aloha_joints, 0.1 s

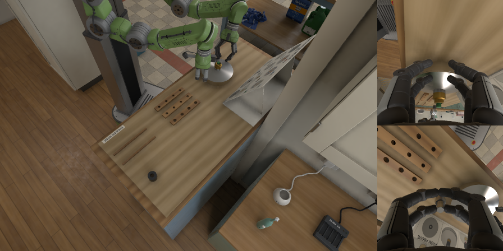R joints -7 -7 74 49 113 156 11, 516 -144 996, -1 -1 -100, -33 94 0, 0, tips 18 -9 130, 18 4 131, -18 14 131, -18 -14 131. L joints 0 13 30 68 153 139 -44, 557 90 931, 0 -43 -90, 100 0 0, 30, tips 18 23 146, 18 -23 147, -18 -23 147, -18 23 147. Torso joints 764. Base. Camera 747 -858 1835, -18 46 -87, 92 40 2
[-0.001, 0.223, 0.518, 1.185, 2.677, 2.428, -0.775, 0.24, 0.018, 0.023, 0.146, 0.018, -0.023, 0.147, -0.018, -0.023, 0.147, -0.018, 0.023, 0.147, -0.125, -0.126, 1.292, 0.849, 1.968, 2.719, 0.190, 0.00, 0.018, -0.009, 0.130, 0.018, 0.004, 0.131, -0.018, 0.014, 0.131, -0.018, -0.014, 0.131, 0.764, 0.000, 0.000, 0.000]

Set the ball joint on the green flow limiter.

[-0.003, 0.222, 0.513, 1.186, 2.678, 2.419, -0.770, 0.24, 0.018, 0.023, 0.146, 0.018, -0.023, 0.147, -0.018, -0.023, 0.148, -0.018, 0.024, 0.147, -0.257, 0.000, 1.224, 0.798, 1.971, 2.720, 0.221, 0.00, 0.018, -0.007, 0.130, 0.018, 0.002, 0.129, -0.018, 0.011, 0.129, -0.018, -0.011, 0.129, 0.764, 0.000, 0.000, 0.000]
